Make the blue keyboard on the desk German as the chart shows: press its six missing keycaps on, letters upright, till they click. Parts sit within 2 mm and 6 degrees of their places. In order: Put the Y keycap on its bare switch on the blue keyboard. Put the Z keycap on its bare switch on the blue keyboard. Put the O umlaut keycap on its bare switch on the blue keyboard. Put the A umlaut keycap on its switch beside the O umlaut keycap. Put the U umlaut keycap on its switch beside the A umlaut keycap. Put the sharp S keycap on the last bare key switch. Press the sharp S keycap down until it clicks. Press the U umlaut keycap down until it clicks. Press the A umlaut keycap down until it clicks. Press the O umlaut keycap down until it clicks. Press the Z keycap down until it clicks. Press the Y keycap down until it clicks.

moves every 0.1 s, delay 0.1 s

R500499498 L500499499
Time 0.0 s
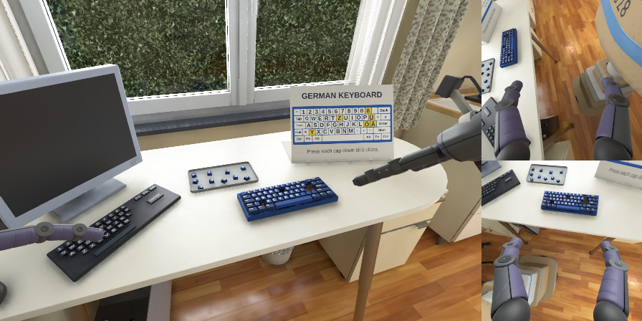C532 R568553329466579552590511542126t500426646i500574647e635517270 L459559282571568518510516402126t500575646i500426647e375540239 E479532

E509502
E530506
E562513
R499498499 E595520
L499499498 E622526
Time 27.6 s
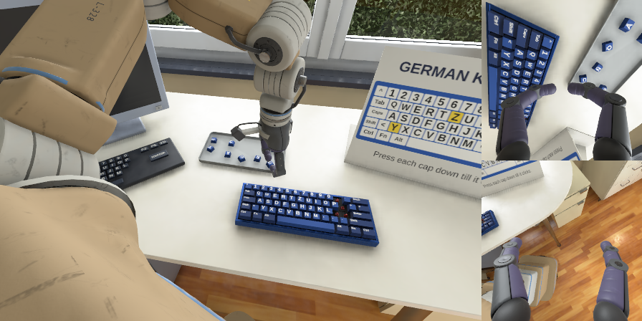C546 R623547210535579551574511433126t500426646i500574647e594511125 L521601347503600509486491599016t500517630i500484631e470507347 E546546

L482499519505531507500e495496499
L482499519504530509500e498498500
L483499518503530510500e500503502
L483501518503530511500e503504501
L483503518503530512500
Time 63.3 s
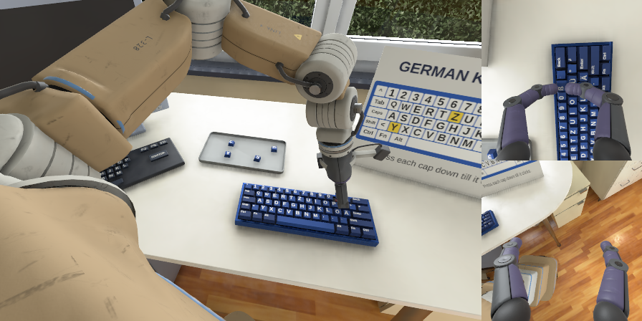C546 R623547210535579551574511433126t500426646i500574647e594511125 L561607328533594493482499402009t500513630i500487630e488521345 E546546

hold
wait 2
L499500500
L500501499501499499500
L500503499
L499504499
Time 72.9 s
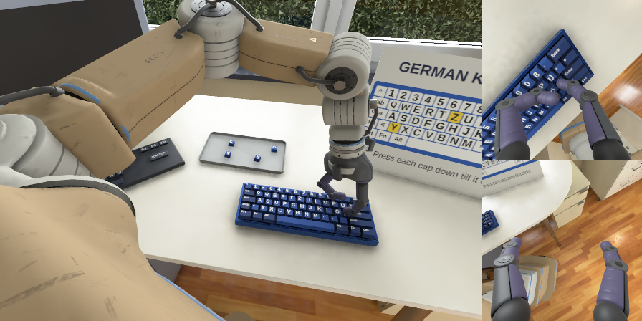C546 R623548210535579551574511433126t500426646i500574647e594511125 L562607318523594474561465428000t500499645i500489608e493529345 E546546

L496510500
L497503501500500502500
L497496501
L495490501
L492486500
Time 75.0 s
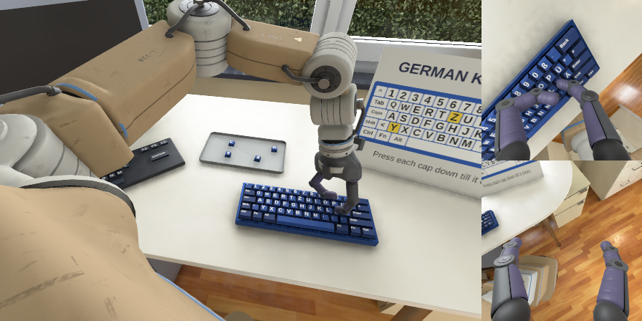C546 R623548211535579551574511433126t500426646i500574647e594511126 L558607319524594474561465429000t500500645i500489608e489529347 E546546

L497496501
L496490501
L493486502
L485489505
L476495509
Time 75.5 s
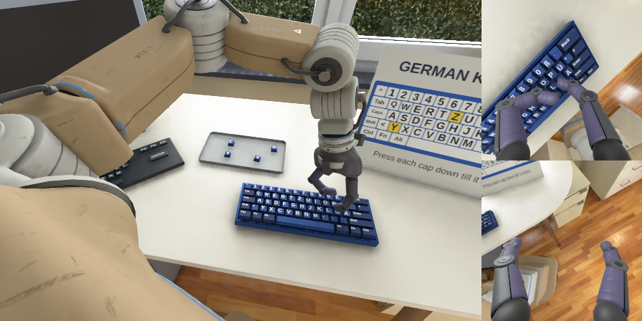C546 R623547210535579551574511433126t500426646i500574647e593511125 L555603320522594474561466429000t500500646i500489608e485527348 E546546

L470498512
L468499513e471496509
L470500512e472497508
L474502510
L484501506
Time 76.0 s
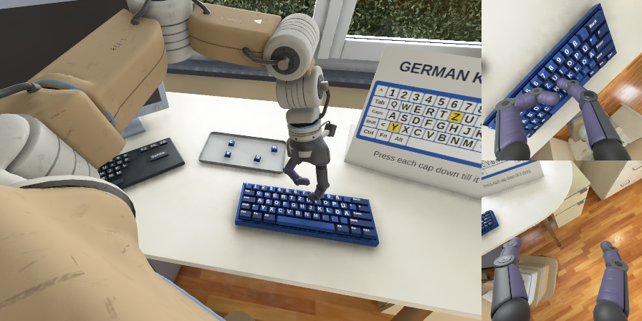C546 R623547210535579551574511433126t500426646i500574647e594511125 L542603326523594474562466429000t500500646i500489608e473526352 E546546

hold
hold
hold
hold
L499502500
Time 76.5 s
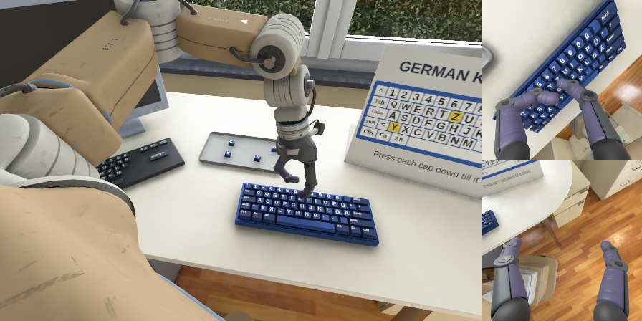C546 R623547210535579551574511433126t500426646i500574647e594511125 L538604327522594474562466429000t500500646i500489608e469526353 E546546

L499506500500501500500
L499508500
L498509500
L498510499
L496513499
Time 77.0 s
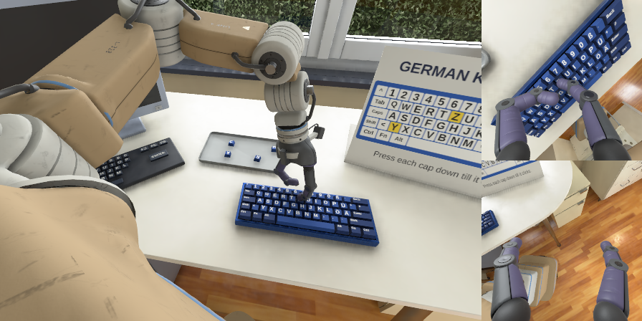C546 R623547210535579551574511433126t500426646i500574647e594511125 L538606327522594474561465428000t500500646i500489608e470528353 E546546

L496512500
hold
L497504501
L497496501
L496490500t500500502
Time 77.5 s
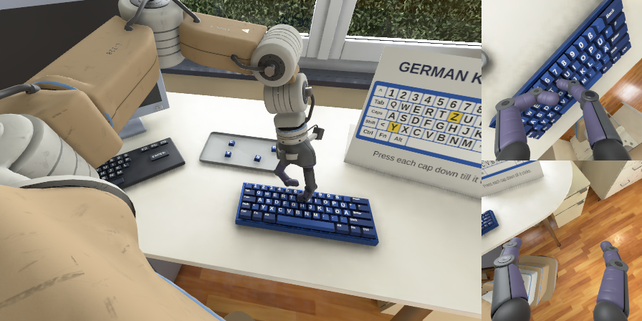C546 R623547211535579551574511433126t500426646i500574647e594511125 L538607328522594474561465429000t500500646i500489608e470528353 E546546

L492486497
L483490494
L474495492t500500499
L467498492
L464499491
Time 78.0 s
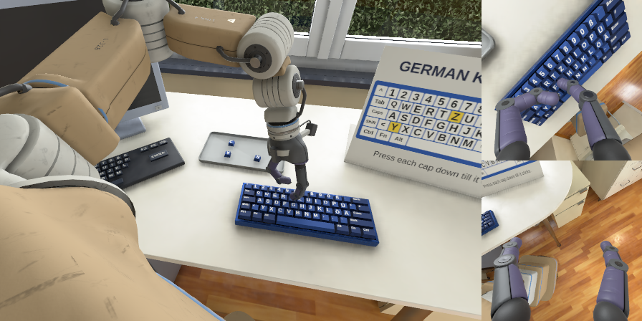C546 R623547210535579551574511433126t500426646i500574647e594511125 L532603326522594474561466428000t500500647i500489608e464527354 E546546

L466501491
L471502492
L483501495
hold
hold
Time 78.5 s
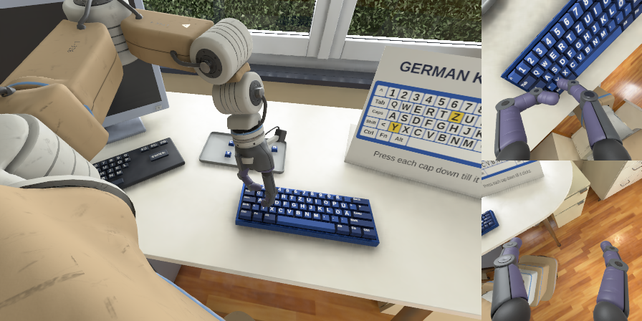C546 R623547210535579551574511433126t500426646i500574647e594511125 L517604322523594474561466428000t500500646i500489608e450528354 E546546

hold
hold
hold
L499502499
L499505499
L499508500
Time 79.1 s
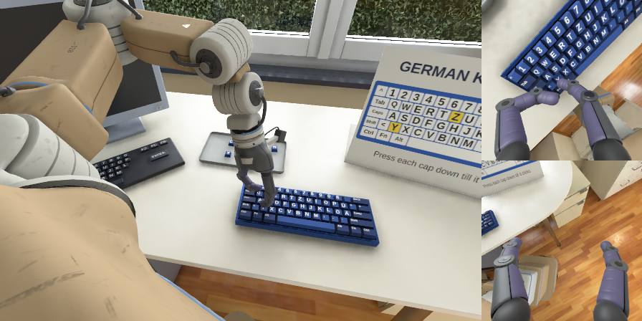C546 R623547210535579551574511433126t500426646i500574647e594511125 L517604322522594474561466428000t500500646i500489608e450529354 E546546

L498509500500499499500
L498510499
L496512499
L496512499
L496510500t500500502
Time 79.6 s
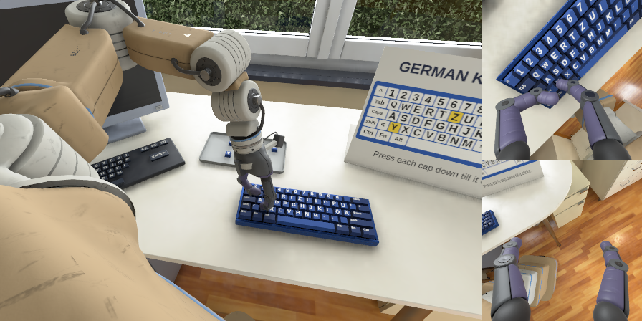C546 R623547210535579551574511433126t500426646i500574647e594511125 L517607322524594474561465429000t500499644i500489608e449531355 E546546

L497503500
L498495501e504493499
L498490500t500500502
L499487499t500501502
L498491499t500501501
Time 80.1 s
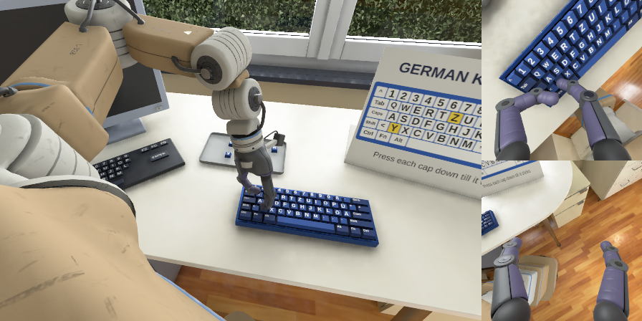C546 R623548210535579551574511433126t500426646i500574647e594512125 L517605322523594474561465429000t500499646i500489608e449529354 E546546

hold
Lt500500499
hold
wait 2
L500499499
L500499498
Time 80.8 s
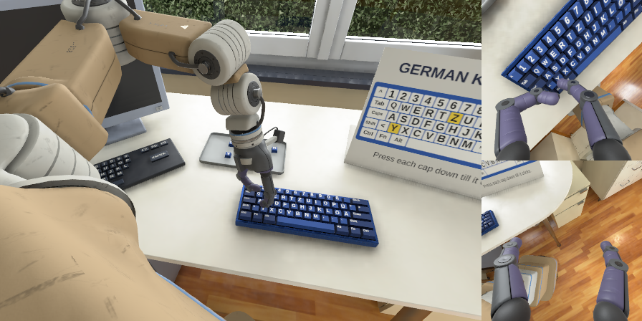C546 R623548210535579551574511433126t500426646i500574647e594512125 L517604322523594474561465429000t500500646i500489608e449529354 E546546

hold
hold
hold
L499492500
L499485500
L497477501
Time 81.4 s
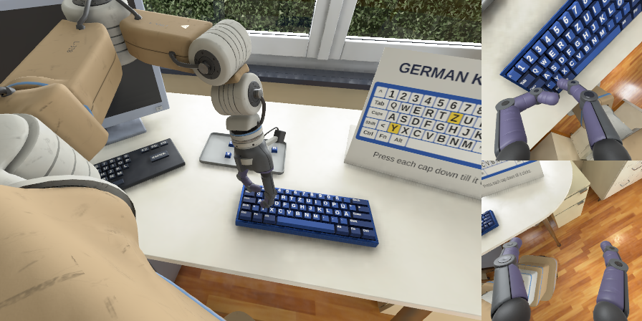C546 R623548210535579551574511433126t500426646i500574647e594512125 L517603321523594474561465429000t500500646i500489608e449528354 E546546

L494471502
L490467504
L486466506
L481468508e480484492
L477472510e477482489
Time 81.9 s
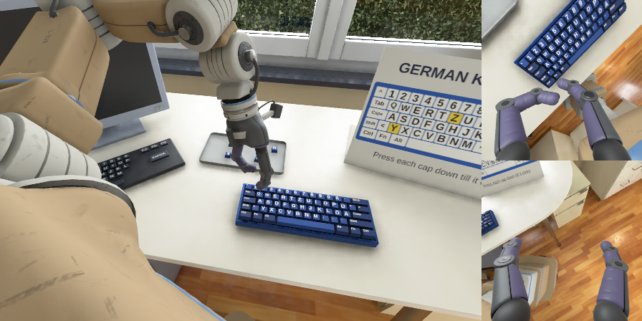C546 R623548210535579551574511433126t500426646i500574647e594512125 L512586324523594474561465429000t500500646i500489608e441520351 E546546

L477477510e477487490
L480484508e483492492
L484489507e488495494
L489493505e493497496
L494496502
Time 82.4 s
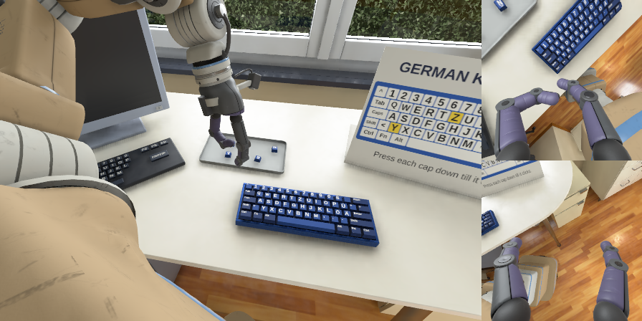C546 R623548210535579551574511433126t500426646i500574647e594512125 L502577329523594474561465429000t500500646i500489608e431516347 E546546

hold
hold
hold
Lt500503501i500499504
Lt500521506i500491521
Lt500548506i500467537
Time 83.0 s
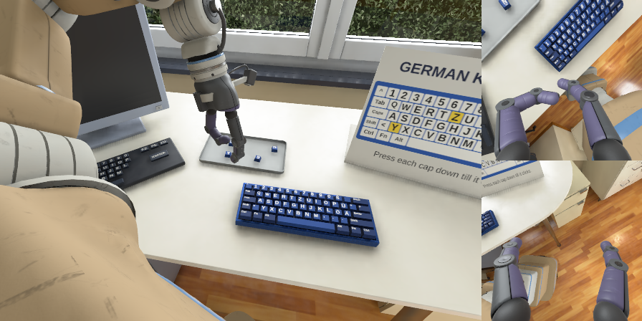C546 R623547210535579551574511433126t500426646i500574647e594511125 L501576329523594474561465429002t500506648i500487615e431515347 E546546

Lt500557502i500450534
Lt500553494i500448517
Li500466503
Li500483498
Lt500505498i500494499
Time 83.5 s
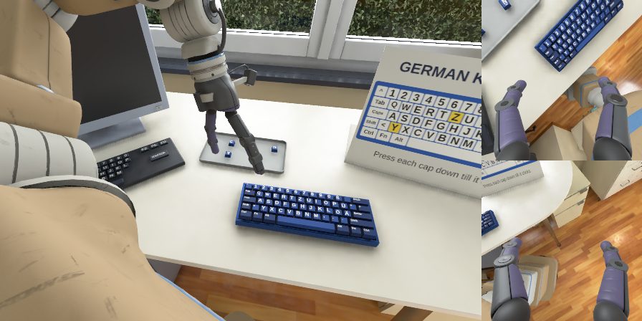C546 R623547210535579551574511433126t500426646i500574647e594511125 L501576329523594474561465429126t500572647i500429647e431515347 E546546

hold
hold
hold
hold
hold
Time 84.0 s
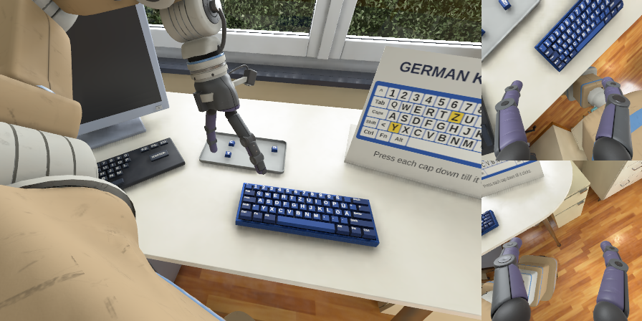C546 R623547210535579551574511433126t500426646i500574647e594511125 L501576329523594474561465429126t500575646i500426647e431515347 E546546

hold
hold
hold
hold
hold
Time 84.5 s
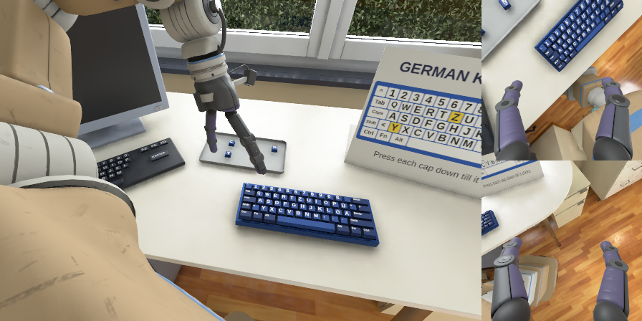C546 R623547210535579551574511433126t500426646i500574647e594511125 L501576329523594474561465429126t500575646i500426647e431515347 E546546

done
